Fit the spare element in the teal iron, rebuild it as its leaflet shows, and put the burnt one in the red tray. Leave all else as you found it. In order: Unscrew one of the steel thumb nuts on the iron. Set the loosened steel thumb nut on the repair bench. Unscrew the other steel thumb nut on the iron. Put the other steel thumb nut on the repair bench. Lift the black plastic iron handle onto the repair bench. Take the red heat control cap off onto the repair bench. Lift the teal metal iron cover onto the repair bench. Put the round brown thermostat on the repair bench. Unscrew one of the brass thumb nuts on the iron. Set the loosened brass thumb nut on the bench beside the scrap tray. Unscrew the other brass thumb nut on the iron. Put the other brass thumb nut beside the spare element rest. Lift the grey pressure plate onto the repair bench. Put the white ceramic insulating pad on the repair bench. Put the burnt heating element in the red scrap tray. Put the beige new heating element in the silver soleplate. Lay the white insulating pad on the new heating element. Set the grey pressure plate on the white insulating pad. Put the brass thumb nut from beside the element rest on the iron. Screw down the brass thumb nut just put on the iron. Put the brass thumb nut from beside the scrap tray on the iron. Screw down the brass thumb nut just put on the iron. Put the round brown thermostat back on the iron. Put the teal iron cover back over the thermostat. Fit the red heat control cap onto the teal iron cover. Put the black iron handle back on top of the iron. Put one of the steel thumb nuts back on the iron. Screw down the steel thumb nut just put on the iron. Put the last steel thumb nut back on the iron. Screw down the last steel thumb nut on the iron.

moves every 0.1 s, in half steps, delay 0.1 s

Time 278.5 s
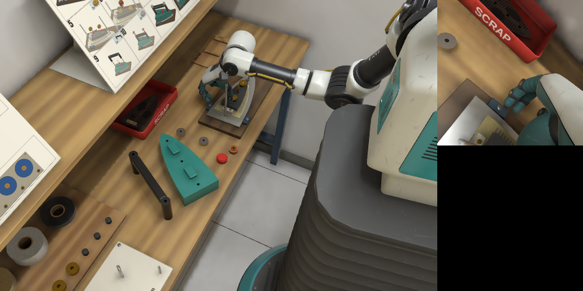C553 R505750488520598492408521534060t523507624i524582625m507582625r490540566l478539560e587697446

R528498536t492507501
R549500522t489502500
R559500505t490496500
R548500476t492491500
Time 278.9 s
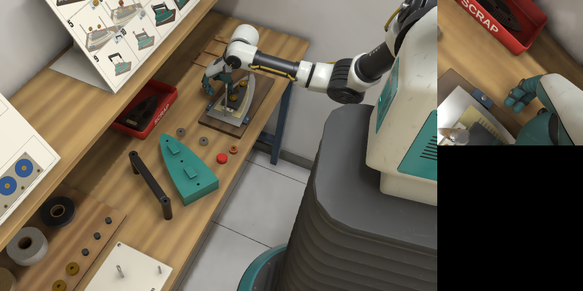C553 R512750494520598493408521534049t514519624i524582625m507582625r490540566l478539560e594696450

R524498453t496491500
R504498458t500495500
Rt504498500
Rt504500500
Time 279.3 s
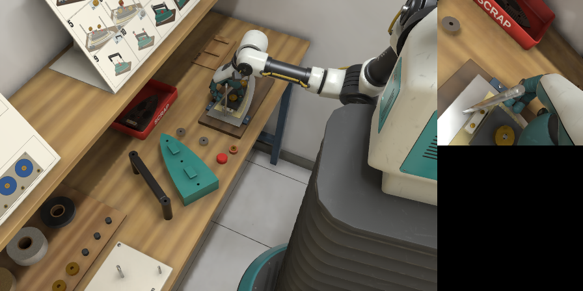C553 R515750487520598493408521534057t511510624i524582625m507582625r490540566l478539560e598698447

Rt503501500
hold
hold
R484496488
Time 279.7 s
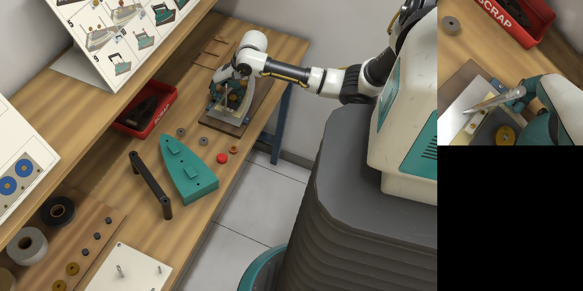C553 R515751488520598493408521533056t515511624i524582625m507582625r490540566l478539560e598698447

R467496480
R455496486
R456496504
R467496523t499504500
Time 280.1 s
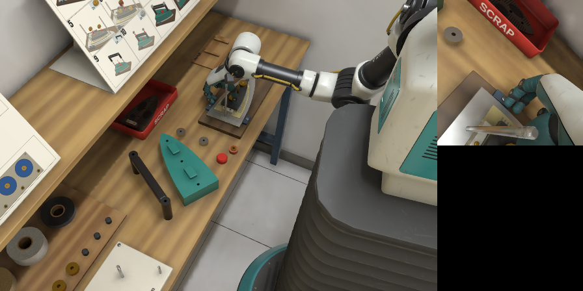C553 R508751486520598493408522533060t517507624i524582625m507582625r490540566l478539560e590698444

R484496541t498506500
R505496549t496506500
R527498551t491504500
R546498525t492499500
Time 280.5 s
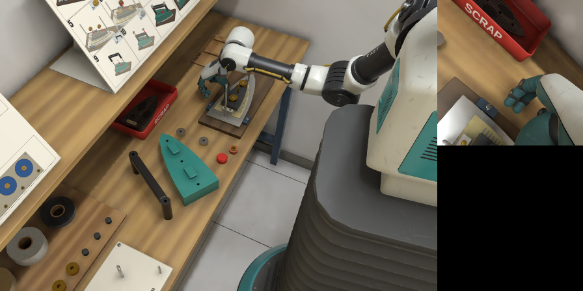C553 R506750493520598493408521534052t518515624i524582625m507582625r490540566l478539560e587696447

R556496492t497498500
R542496462t499498500
R519496449t500498500
R504492458503500512500t501498500
